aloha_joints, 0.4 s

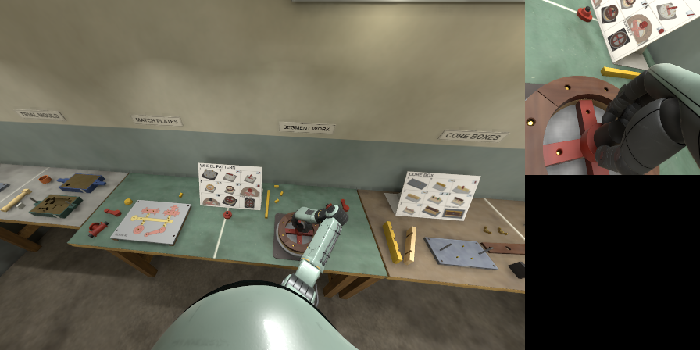R joints 45 21 78 36 -92 -78, 534 -280 102, 0 0 -100, 80 60 0, 27, tips 19 33 148, 30 79 149, 8 79 150, -14 49 73. Torso joints 823. Base. Head -9 45. Camera 110 -13 955, 70 -10 -71, -15 -99 0
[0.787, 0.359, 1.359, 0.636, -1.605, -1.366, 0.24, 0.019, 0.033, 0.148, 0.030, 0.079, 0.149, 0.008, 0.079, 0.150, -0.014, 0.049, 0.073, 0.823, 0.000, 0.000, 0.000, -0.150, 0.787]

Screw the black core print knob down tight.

[0.737, 0.173, 1.621, 0.440, -1.320, -0.766, 0.11, 0.021, 0.047, 0.145, 0.029, 0.073, 0.148, 0.008, 0.073, 0.147, -0.014, 0.051, 0.068, 0.823, 0.000, 0.000, 0.000, -0.150, 0.787]
